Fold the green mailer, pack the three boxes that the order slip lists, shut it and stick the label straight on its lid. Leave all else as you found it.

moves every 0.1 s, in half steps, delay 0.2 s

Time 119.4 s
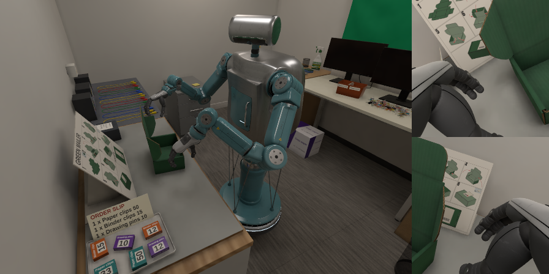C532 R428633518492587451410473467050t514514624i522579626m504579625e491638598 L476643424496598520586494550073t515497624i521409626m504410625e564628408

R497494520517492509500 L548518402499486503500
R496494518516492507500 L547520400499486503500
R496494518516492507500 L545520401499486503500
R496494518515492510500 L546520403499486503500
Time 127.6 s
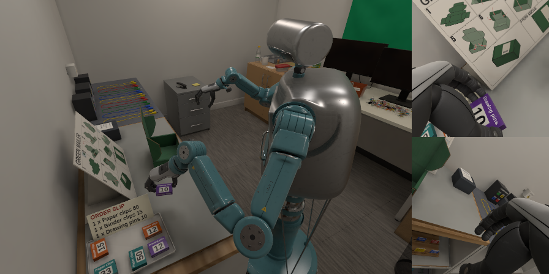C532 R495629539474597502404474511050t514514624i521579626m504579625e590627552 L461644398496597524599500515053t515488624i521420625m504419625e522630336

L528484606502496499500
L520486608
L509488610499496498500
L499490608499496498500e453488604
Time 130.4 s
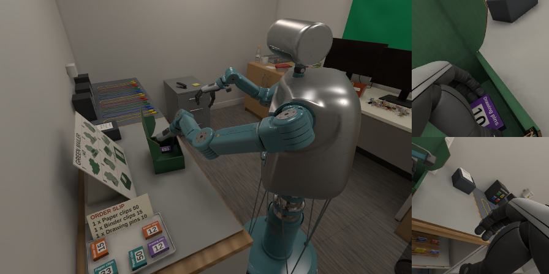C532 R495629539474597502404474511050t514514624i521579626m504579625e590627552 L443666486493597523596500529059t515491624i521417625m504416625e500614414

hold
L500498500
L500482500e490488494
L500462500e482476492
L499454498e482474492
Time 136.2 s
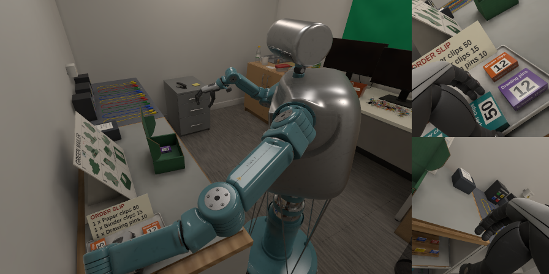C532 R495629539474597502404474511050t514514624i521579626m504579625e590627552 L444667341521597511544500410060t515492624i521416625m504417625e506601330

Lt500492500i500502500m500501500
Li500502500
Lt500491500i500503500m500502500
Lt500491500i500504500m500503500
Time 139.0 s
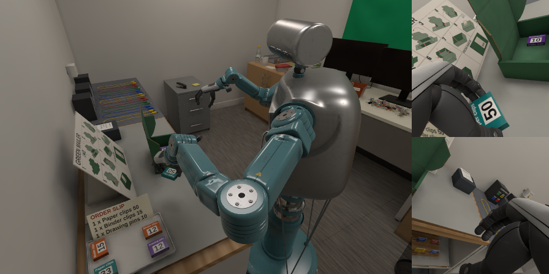C532 R495629539474597502404474511050t514514624i521579626m504579625e590627552 L466636410509597522593500462054t516489624i521421625m504420625e512591322

L517480608500468500500
L503492608500468500500e422540631
L489506607500468500500e437532637
L473522603500468500500e455530633
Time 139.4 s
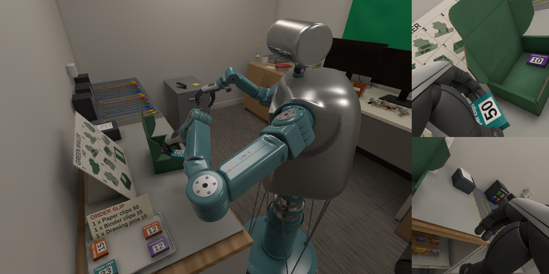C532 R495629539474597502404474511050t514514624i521579626m504579625e590627552 L469632433504597524599500486054t516489624i521421625m504420625e495601345

L461538593500468500500e474528620
L448556575500470500500t500489499
L444572555501470502500
L448586522501468502500
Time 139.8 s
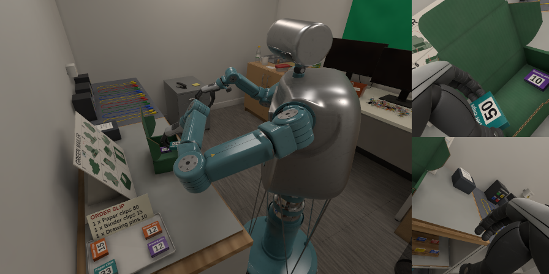C532 R495629539474597502404474511050t514514624i521579626m504579625e590627552 L461640452498597524600500509054t516489624i521421625m504420625e488606371

L458594498500470500500
L475580491500482500500e512530509
L490562494e509520500
L498546497e510516497
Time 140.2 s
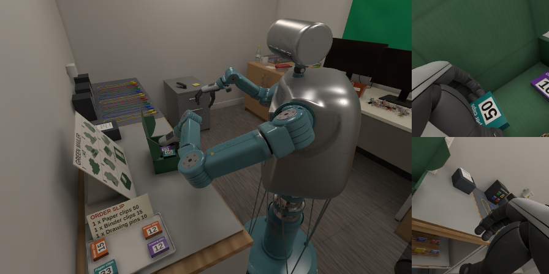C532 R495629539474597502404474511050t514514624i521579626m504579625e590627552 L452657455494597523596500529054t516489624i521421625m504420625e491614378

L501540497e509516500
L502532499e507512501
L500522500t499491499i500505499m500503499
L500510500t500497500i500502500m500501500
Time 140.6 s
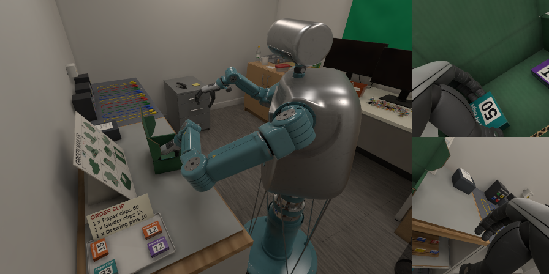C532 R495629539474597502404474511050t514514624i521579626m504579625e590627552 L452666454493597523596500529054t516489624i521421625m504420625e492617378

Lt500501500i500499500m500499500
L500502500500498500500i500499500m500498500
Lt500502500i500498500m500498500
L500502500500500500500t500502500i500497500m500497500
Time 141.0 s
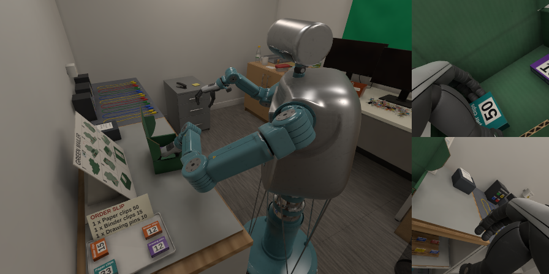C532 R495629539474597502404474511050t514514624i521579626m504579625e590627552 L452667455493597523596500529056t516491624i521419625m504419625e493618378

Lt500504500i500494500m500494500
Lt500502500m500494500
Li500497500m500494500
Lt500499500
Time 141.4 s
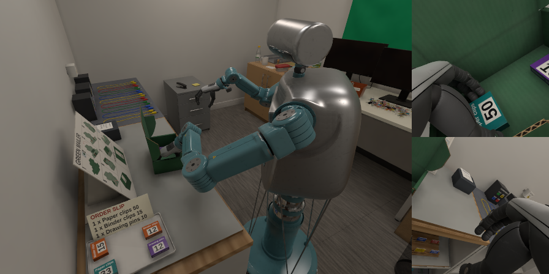C532 R495629539474597502404474511050t514514624i521579626m504579625e590627552 L452667455493597523596500529064t516494624i521414625m505415625e493618379

L499498498m499496501
L499482498
L500462500m499499501
L501452502m500502500
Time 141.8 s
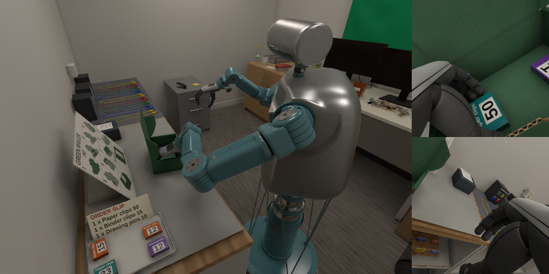C532 R495629539474597502404474511050t514514624i521579626m504579625e590627552 L452666454493597523596500529066t515493624i521413625m504410626e493617378

L500456500m500503500
L500472500
hold
hold
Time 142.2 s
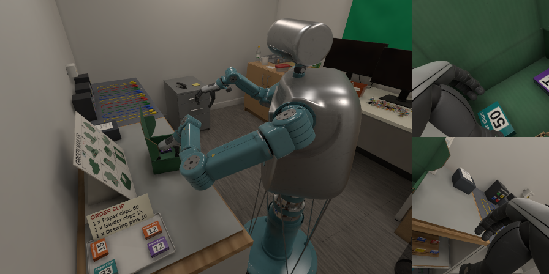C532 R495629539474597502404474511050t514514624i521579626m504579625e590627552 L452657454493597523596500529065t515493624i521413625m504413626e491614378

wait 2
L507458512497510502500t500502500i500499500m500499499e487476505
L518416520492520502500e480456509
L532400507490524503500i500499500e481452499
L542410485490524503500e485458481
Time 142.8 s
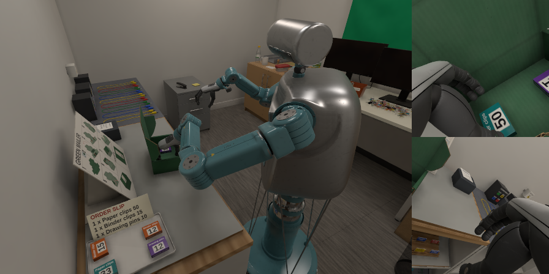C532 R495629539474597502404474511050t514514624i521579626m504579625e590627552 L453651456493597522597502525066t515494624i521413625m504413625e489610379

L549430456490524503500
L552450434490526503500
L547472416489526501500
L540490404489524501500
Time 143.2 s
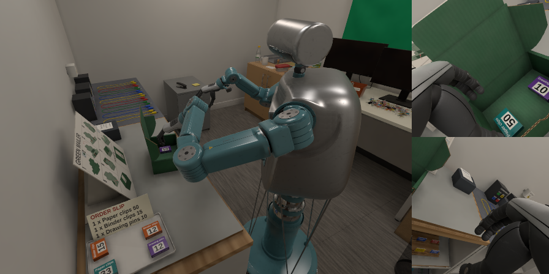C532 R495629539474597502404474511050t514514624i521579626m504579625e590627552 L462634451494598516600505506067t515495624i521412625m504412625e487603370

L527504397489524501500
L517512396490524503500e546474378
L504518397490524503500
L495522397489524501500
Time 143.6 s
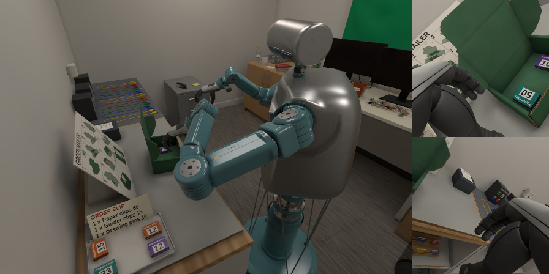C532 R495629539474597502404474511050t514514624i521579626m504579625e590627552 L470632430494599510599508487067t515495624i521412625m504412625e494599346

L483522400490524503500
L474524400490524503500
L464524403490524503500
L455522408490524503500
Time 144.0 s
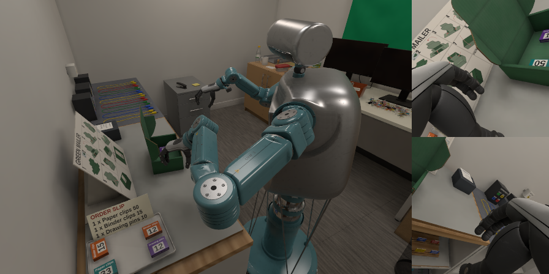C532 R495629539474597502404474511050t514514624i521579626m504579625e590627552 L468637408492600504595509469067t515495624i521412625m504412625e510591323

L447522413490524503500
L440522417490524503500
L433520421490524503500
L428518426491524505500
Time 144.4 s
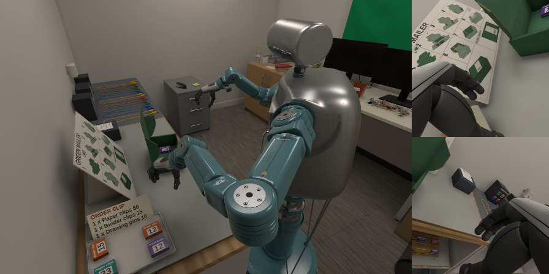C532 R495629539474597502404474511050t514514624i521579626m504579625e590627552 L457642388490600499588508452067t515495624i521412625m504412625e521584315

L424518430491526505500
L421518432489526504500
L418516436489524504500
L417514439490524506500
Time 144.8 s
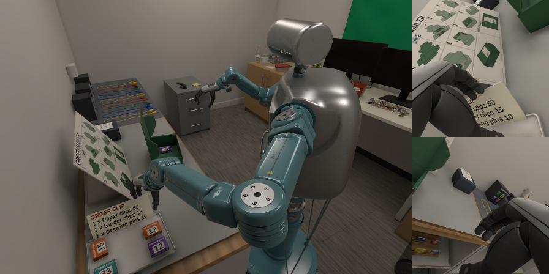C532 R495629539474597502404474511050t514514624i521579626m504579625e590627552 L442646373487599494577506437067t515495624i521412625m504412625e520585316

L416516440490526506500
L415518438489526504500e446526547
L423524433489524504500
L435526433490522503500
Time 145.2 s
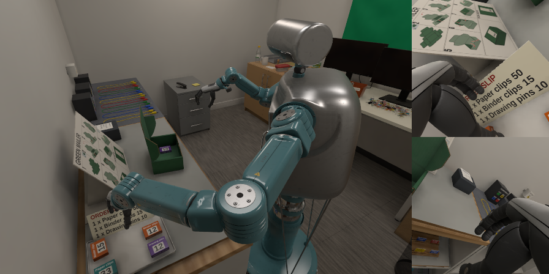C532 R495629539474597502404474511050t514514624i521579626m504579625e590627552 L424649359483598490564503423067t515495624i521412625m504412625e510591323

L463520454493514504500
hold
L499502494
hold
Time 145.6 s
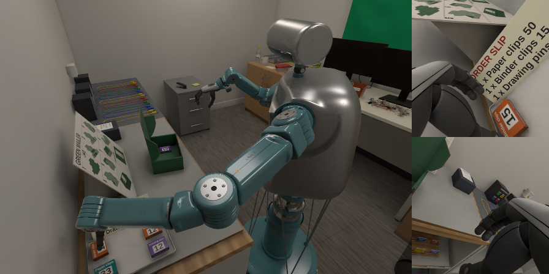C532 R495629539474597502404474511050t514514624i521579626m504579625e590627552 L412653349480597488554501416067t515495624i521412625m504412625e503595331

hold
L498524501t500498500i500501500m500501500
L498546501
L497552502
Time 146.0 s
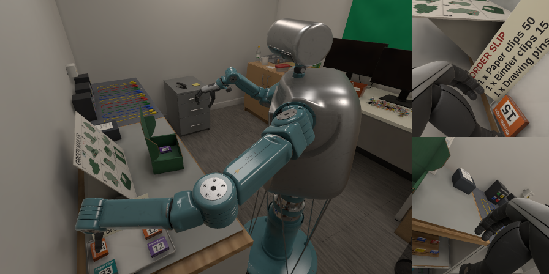C532 R495629539474597502404474511050t514514624i521579626m504579625e590627552 L412654348479597487554500416067t515495624i521412625m504412625e502596332

L498544501500500500500
L500536500
L500530500
L500518500
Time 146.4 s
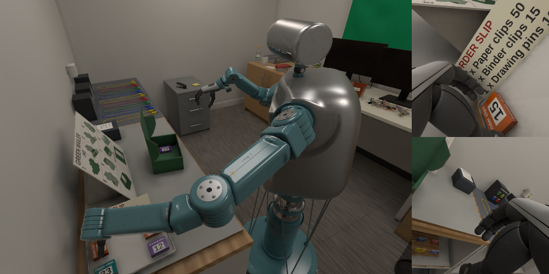C532 R495629539474597502404474511050t514514624i521579626m504579625e590627552 L412664349479597487554500416065t516493624i521413625m504413625e501601336

hold
L499504503m501500501
Lt500497500i500502500m501503501
Lt500494500i500505500m500505500
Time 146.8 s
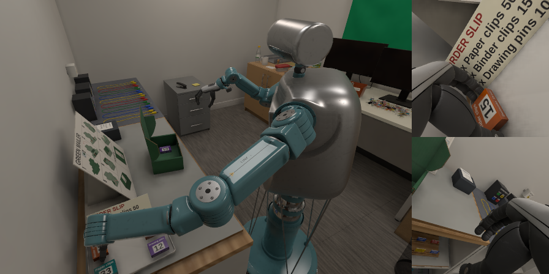C532 R495629539474597502404474511050t514514624i521579626m504579625e590627552 L412667348479597487554501416064t516493624i521414625m504414625e501602337

Li500505500m500505500
Lt499495500i500505500m500504500
Lt500497500i500501500m500501500
Lt500493500i500503500m500501500
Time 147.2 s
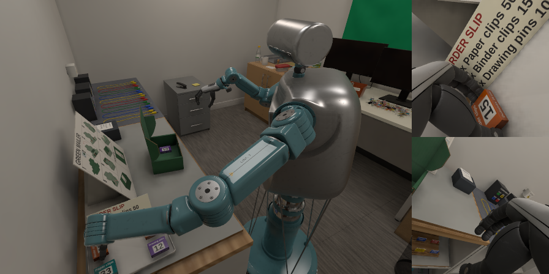C532 R495629539474597502404474511050t514514624i521579626m504579625e590627552 L412667349479597487554501416055t515489624i521418625m504419626e500602337

Lt500489499i500505499m500502499
Lm500503499
L499498498t500489499i500508499m500506499
L499482498i500508500
L500464500
L500444500i500507500
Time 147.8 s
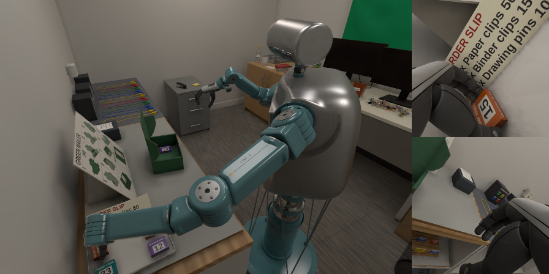C532 R495629539474597502404474511050t514514624i521579626m504579625e590627552 L412666349479597487554500416053t515487624i521419625m504419625e501601336

L500436500
L500456500
hold
L500498500
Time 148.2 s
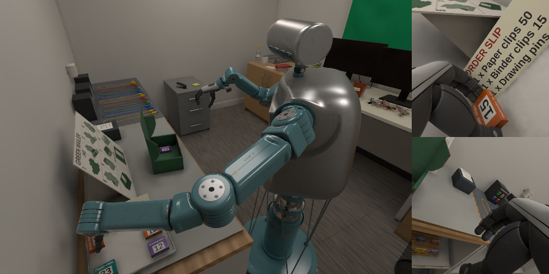C532 R495629539474597502404474511050t514514624i521579626m504579625e590627552 L412655349479597487554500416053t515487624i521419625m504419625e502596333

hold
L503496505
L518482531500490500500e518478471
L536468560499482498500
L557464576500478500500
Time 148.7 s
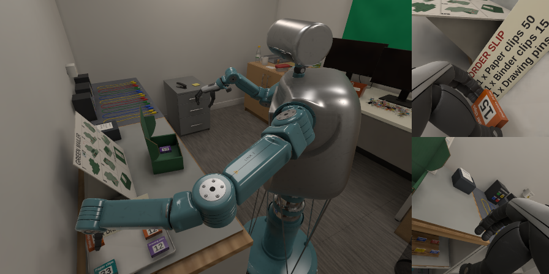C532 R495629539474597502404474511050t514514624i521579626m504579625e590627552 L412654350480597487555500416053t515487624i521419625m504419625e504595330

L567468579503476501500
L574474578502476499500
L574474578502476499500
L573474581502474499500
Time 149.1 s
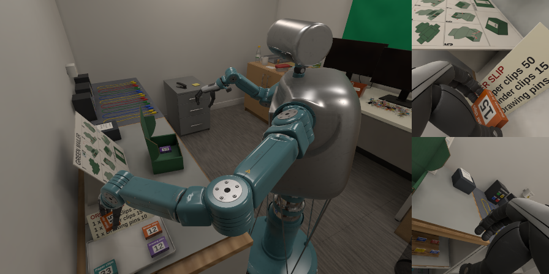C532 R495629539474597502404474511050t514514624i521579626m504579625e590627552 L425647365482597483568500426053t515487624i521419625m504419625e512588321

L569474583502474499500
L567474582502476499500
L565472583502476499500
L561472585502474499500
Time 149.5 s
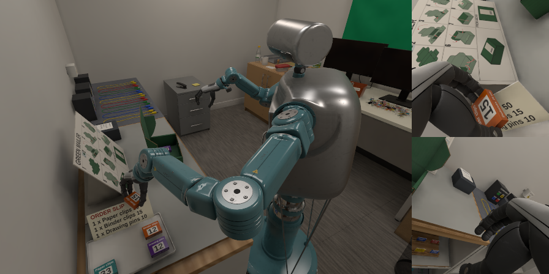C532 R495629539474597502404474511050t514514624i521579626m504579625e590627552 L440642382485597480580500440053t515487624i521419625m504419625e512588321

L560472586500474500500e448514550
L557474589500476500500e439514567
L552474592499476498500e432516584
L547476595501476497500e432516603
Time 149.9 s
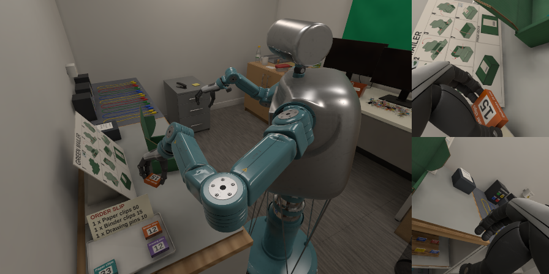C532 R495629539474597502404474511050t514514624i521579626m504579625e590627552 L454636400488597478590501455053t515487624i521419625m504419625e502591331

L541476597500476500500
L533480599500476500500
L526482603499476498500e452486630
L516488606499476498500e462458632
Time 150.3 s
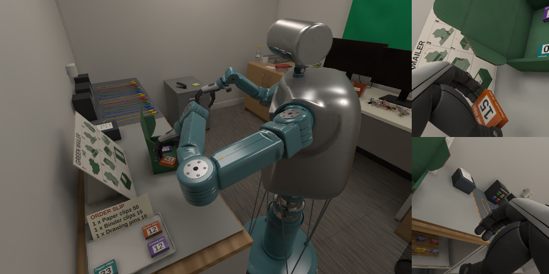C532 R495629539474597502404474511050t514514624i521579626m504579625e590627552 L463630420492597477596501472053t515487624i521419625m504419625e488594355

L505496607500476500500e475446627
L491510606500476500500e488448621
L476522601500476500500e500454615
L464538591500476500500e511466609
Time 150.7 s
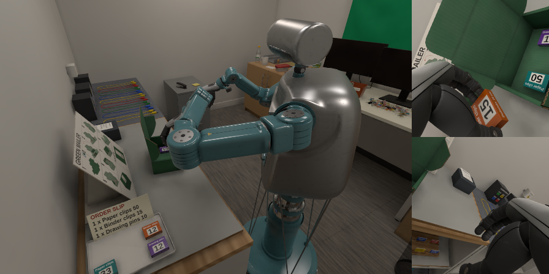C532 R495629539474597502404474511050t514514624i521579626m504579625e590627552 L466629443498597476599500490053t515487624i521419625m504419625e483584383

L456552580503476501500t501489499e519494599
L447566564503476501500e524526587
L444578552503478501500e530546582
L446586539503478501500e536558576
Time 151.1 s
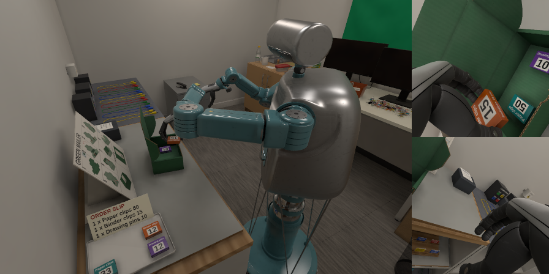C532 R495629539474597502404474511050t514514624i521579626m504579625e590627552 L458637461502597475600500509053t516487624i521419625m504419625e487582405

L450584530501480502500e547568575
L466576517501486502500e543562556
L486564503e525544527
L496552497
